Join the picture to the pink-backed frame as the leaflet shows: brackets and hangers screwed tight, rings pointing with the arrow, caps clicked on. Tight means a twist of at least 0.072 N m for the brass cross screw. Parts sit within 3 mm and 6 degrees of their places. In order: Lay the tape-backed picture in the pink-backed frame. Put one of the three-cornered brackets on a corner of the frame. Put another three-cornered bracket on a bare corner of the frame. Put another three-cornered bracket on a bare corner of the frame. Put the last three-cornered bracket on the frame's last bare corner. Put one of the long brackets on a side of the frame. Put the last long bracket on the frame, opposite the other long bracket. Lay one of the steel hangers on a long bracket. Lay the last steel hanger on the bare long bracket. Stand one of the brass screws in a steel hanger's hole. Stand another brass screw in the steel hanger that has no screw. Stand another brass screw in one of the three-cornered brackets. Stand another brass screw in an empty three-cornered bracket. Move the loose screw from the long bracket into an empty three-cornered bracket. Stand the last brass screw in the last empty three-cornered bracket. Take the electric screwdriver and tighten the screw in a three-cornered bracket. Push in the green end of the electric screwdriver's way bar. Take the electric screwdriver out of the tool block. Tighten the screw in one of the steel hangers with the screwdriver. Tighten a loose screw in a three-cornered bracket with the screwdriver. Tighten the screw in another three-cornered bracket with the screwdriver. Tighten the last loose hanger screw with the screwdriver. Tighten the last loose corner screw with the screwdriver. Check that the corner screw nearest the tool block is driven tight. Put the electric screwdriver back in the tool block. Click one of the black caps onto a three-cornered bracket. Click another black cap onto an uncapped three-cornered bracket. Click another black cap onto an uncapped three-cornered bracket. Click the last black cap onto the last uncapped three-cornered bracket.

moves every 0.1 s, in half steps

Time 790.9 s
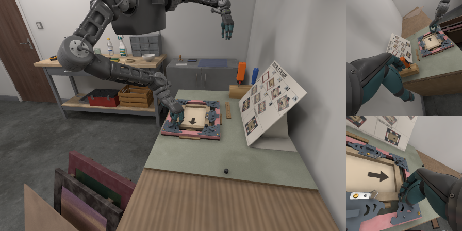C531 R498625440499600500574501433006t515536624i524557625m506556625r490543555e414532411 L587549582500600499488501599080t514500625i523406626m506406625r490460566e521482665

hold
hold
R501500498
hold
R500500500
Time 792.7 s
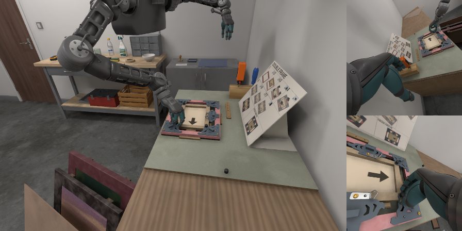C531 R498625440499600500574501433020t515529625i524565625m506564625r490540565e414532411 L587549582500600499488501599080t514500625i523406626m506406625r490460566e521482665

R503494499
R504488498
R503486495
R506484495502500501500
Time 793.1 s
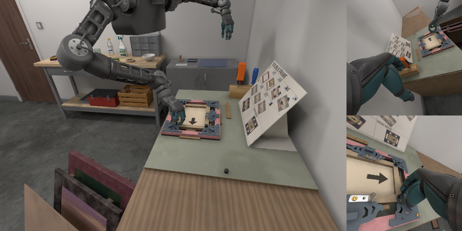C531 R499623439499600500574501433020t515529625i524565625m506564625r490540566e414531411 L587549582500600499488501599080t514500625i523406626m506406625r490460566e521482665

R510486492
R511492491
R510498490
R508502491
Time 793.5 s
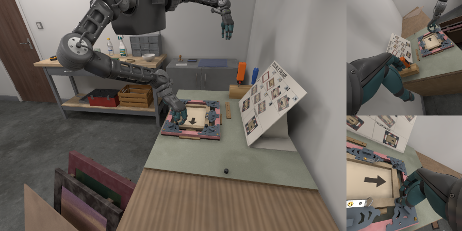C531 R501621437499600501574502433020t515529625i524565625m506564625r490540566e414530410 L587549582500600499488501599080t514500625i523406626m506406625r490460566e521482665

R506506495
R503508499
R500510500t501501499
R500512500
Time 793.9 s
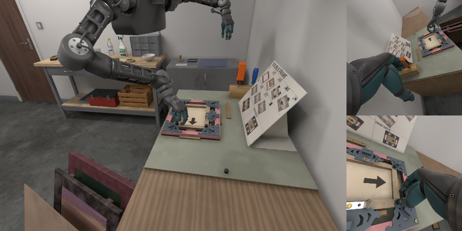C531 R502622437499600501574502433022t514527625i524565625m506564625r490540566e415531410 L587549582500600499488501599080t514500625i523406626m506406625r490460566e521482665

Rt502503499
hold
Rt503504500
Rt503505500
hold
R498512499t503506500
R498518499t504506499
R498522499
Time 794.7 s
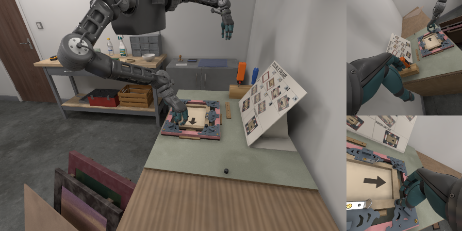C531 R502622437499600502574502433023t514527625i524565625m506564625r490540566e415531410 L586549582500600499488501599080t514500625i523406626m506406625r490460566e521482665

R497526501t504507499
Rt505508499
Rt505509499
hold
Rt506510499
R498526499t506511499
hold
Rt507512499 L501498503
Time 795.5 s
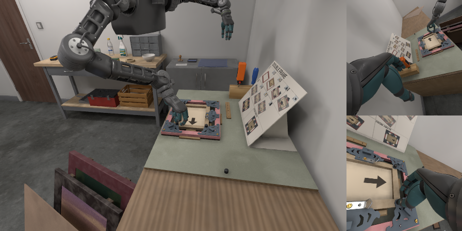C531 R502622437498600503575503433023t513526625i524565625m506564625r490540566e415531410 L586549582500600499488501599080t514500625i523406626m506406625r490460566e521482665

hold
Rt507513498
R501502503498500499500t508513498
R499502502497500498500t508514497
R501498498495500494500
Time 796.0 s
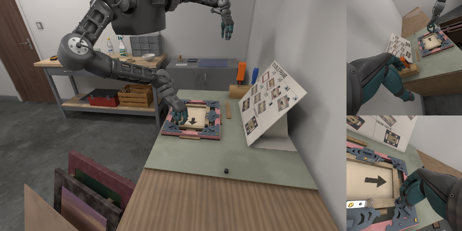C531 R502622437497600502575504434013t519536624i524565625m506564625r490540566e415531410 L586549582500600499488501599080t514500625i523406626m506406625r490460566e521482665

R494490498493502496500t499499500
R494482498t495492501 L498500499
R500486500t495491502
Rt496494501
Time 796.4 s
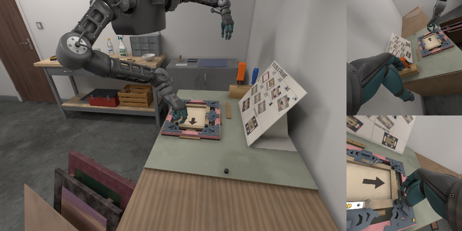C531 R501619437499600500574500433016t517533624i524565625m506564625r490540566e414529410 L586549582500600499488501599080t514500625i523406626m506406625r490460566e521482665

hold
hold
R498478496500492500500t500499500
R497454491500484500500
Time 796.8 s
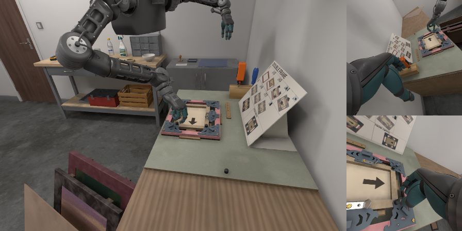C531 R501618437499600500575500434019t515530624i524565625m506564625r490540566e413528409 L586549582500600499488501599080t514500625i523406626m506406625r490460566e521482665

R497434483500476500500
R497428479500470500500
R495426475501464498500
R492426473501462498500
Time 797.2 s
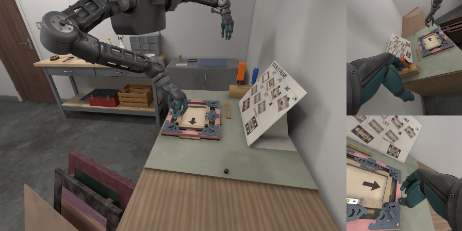C531 R501604433500600499587500451020t515530624i524565625m506564625r490540566e409512405 L586549582500600499488501599080t514500625i523406626m506406625r490460566e521482665

R491428470500462500500
R492428468502462501500
R492430468502462501500
R492430466500462500500
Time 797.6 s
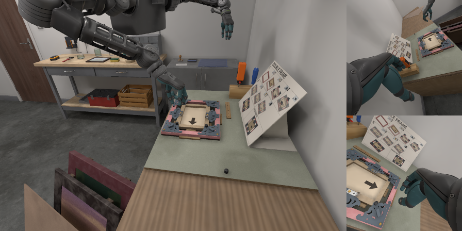C531 R499588426500600500597500477020t515530624i524565625m506564625r490540566e403491404 L586549582500600499488501599080t514500625i523406626m506406625r490460566e521482665

R492432466500462500500
R492434466502464501500
R494448474502472501500
R495466482500480500500
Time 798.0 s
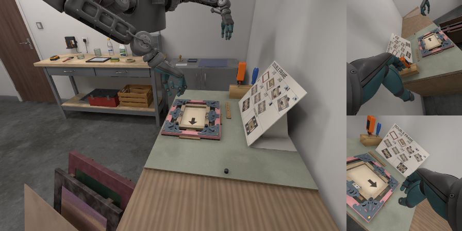C531 R497575419500600500600500501020t515530624i524565625m506564625r490540566e402473407 L586549582500600499488501599080t514500625i523406626m506406625r490460566e521482665

R496476488500484500500
R496476488502486501500e526442508
R498476489502486501500
R497472483500486500500
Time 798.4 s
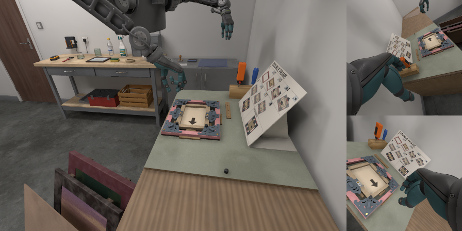C531 R497570417499600500599501512020t515530624i524565625m506564625r490540566e406461409 L586549582500600499488501599080t514500625i523406626m506406625r490460566e521482665

R496466478498482499500
R496460478500478500500e446532512
R495454479502474501500e456530511
R492444468500468500500
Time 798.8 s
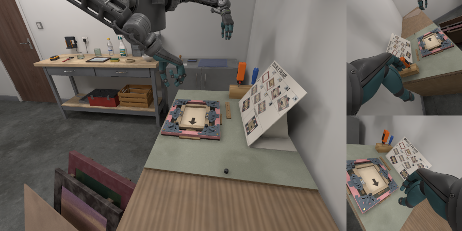C531 R496562412500600500597500526020t515529624i524565625m506564625r490540566e399464412 L586549582500600499488501599080t514500625i523406626m506406625r490460566e521482665

R492438466500466500500
R492442468500472500500
R495454475502482501500 L500500500
R496476488502490501500
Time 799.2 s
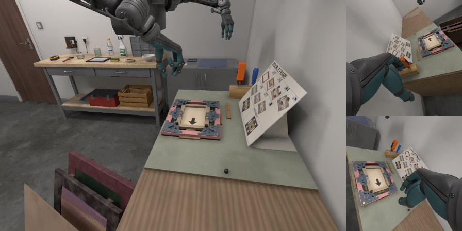C531 R495550406500600500590500544020t515529624i524565625m506564625r490540566e394468413 L586549582500600499488501599080t514500625i523406626m506406625r490460566e521482665

hold
hold
hold
hold
R501500498 B501499498
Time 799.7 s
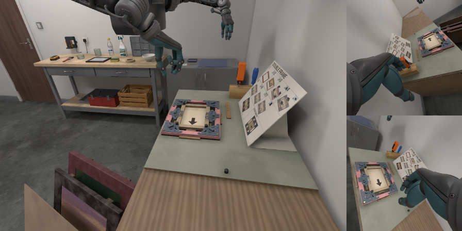C531 R494549405500600501589500546020t515530624i524565625m506564625r490540566e394468413 L586549582500600499488501599080t514500625i523406626m506406625r490460566e521482665

B502494489
B504485475
L499502497 B507476459
B511468446
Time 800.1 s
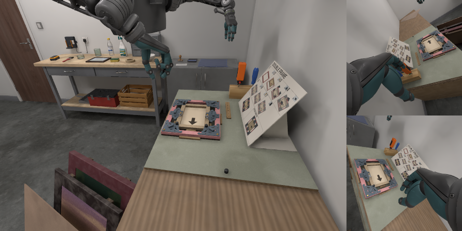C531 R482549395500600501592500538020t515530624i524565625m506564625r490540566e385468412 L588549564500600499496501600080t514500625i523406626m506406625r490460566e528482655

B514463435
B517459428
B519458425
B521459425
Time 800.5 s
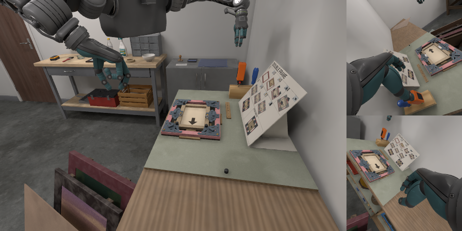C531 R450549375500600501598500518020t515530624i524565625m506564625r490540566e359468411 L589549518500600499517501599080t514500625i523406626m506406625r490460566e548482621

B523463428
B523468435
B520473445
B516480457
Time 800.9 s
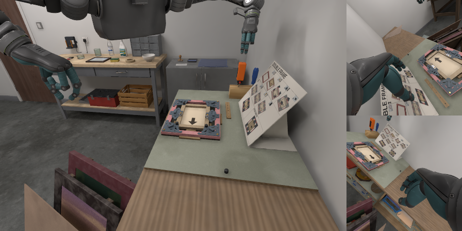C531 R422549362500600501600500501020t515529624i524565625m506564625r490540566e338468415 L584549478500600499534501594080t514500625i523406626m506406625r490460566e563482584

B511488472
B505495487
hold
hold
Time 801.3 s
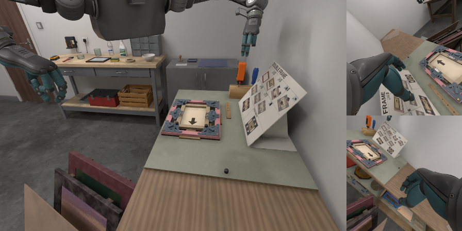C531 R416549360500600501600500497020t515529624i524565625m506564625r490540566e333468416 L583549471500600499538501593080t514500625i523406626m506406625r490460566e566482574

hold
hold
hold
L492514476500496500500t501490500i500510500m500511500
L482530449500490500500t501489500i500511500m500512500
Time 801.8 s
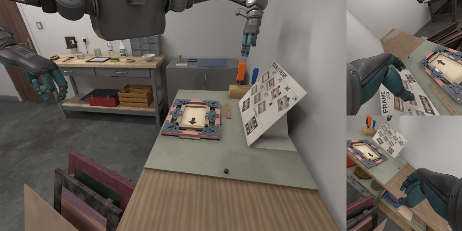C531 R417549361500600501600500497020t515529624i524565625m506564625r490540566e333468416 L583550469500600499537501593075t515498625i523408626m506409626r490460566e567482574

L470544424500484500500t500490500i500510500m500512500
L467550413500476500500t500490500i500511500m500512500
L465554406500470500500t500490500i500511500m500512500
L463554405500468500500t500491500i500512500m500512500
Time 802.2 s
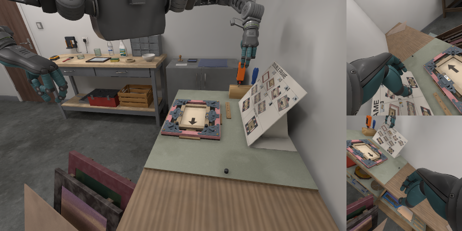C531 R417549360500600501600500497020t515529624i524565625m506564625r490540566e333468416 L576560452500600500522500598045t515484625i523423626m506426626r490460566e576491562

L463556405498468499500t500491500i500506500m500506500
L466556404498468499500t500495500i500506500m500503500
L466558404498466499500t500493499i500506499m500505499r500500499
L465558406500466500500t500497500i500502500m500501500r500500501
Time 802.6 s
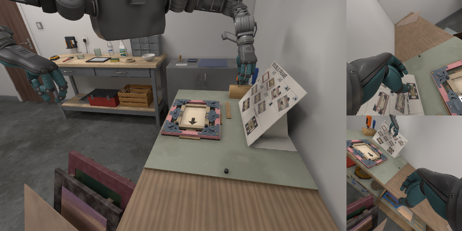C531 R417549360500600501600500497020t515529624i524565625m506564625r490540566e333468416 L569572433499600500499500600028t515476625i523433626m506433625r490460566e583505544

L465560409500466500500t501491498i500505499m500504499r500500499
L466560407499468497500t500499500i500499500m500498500r500500501e498572397
L466562407499468497500t500501500e487570394
L466562407499466497500e475570394
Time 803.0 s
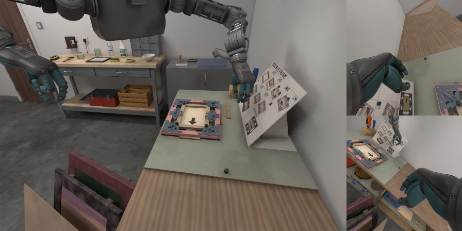C531 R417549360500600501600500497020t515529624i524565625m506564625r490540566e333469416 L561584414499600501476499597023t515472624i523434625m506433625r490460566e582520523

L467562410500466500500
L467564410500466500500
L469566411501468498500
L467566410501468498500
